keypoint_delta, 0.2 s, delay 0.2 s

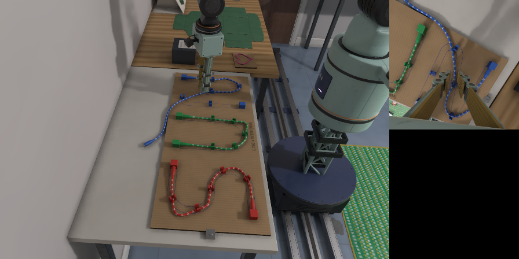R 67 709 994, 0 100 0, -28 0 96, 23. Camera 757, 3 70 72, 100 -4 0

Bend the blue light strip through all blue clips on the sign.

R420495444517500509483500491
